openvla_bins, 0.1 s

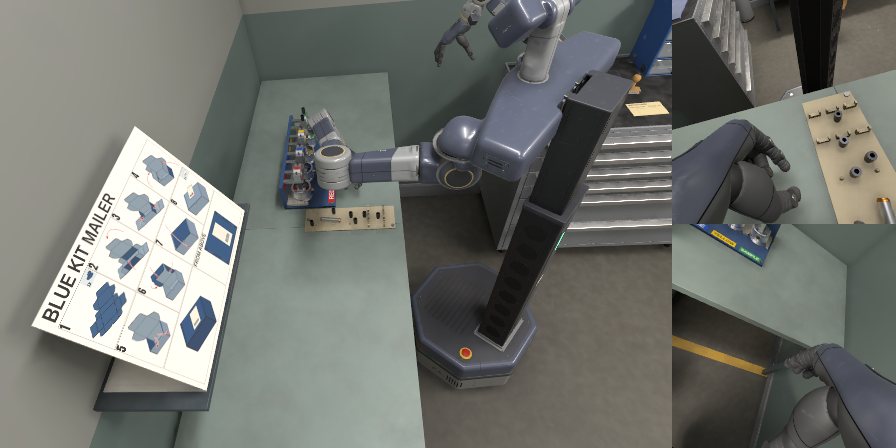R 428 -587 1520, 34 65 68, -90 1 44, 96, tips 15 -12 123, 21 106 124, 4 106 125, -13 107 122, -28 104 102. L 53 -128 1420, -7 87 49, -98 3 -21, 10, tips 15 -29 125, 15 -64 125, 7 -43 75, -10 -40 66, -22 -39 60. Base. Camera 1074, -9 -63 -77

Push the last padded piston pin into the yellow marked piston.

128 128 128 128 128 128 255 128 128 128 128 128 128 128 128 128 128 128 128 128 128 128 128 133 123 126 117 106 24 128 128 128 128 128 128 128 128 128 128 128 128 128 128 128 128 128 128
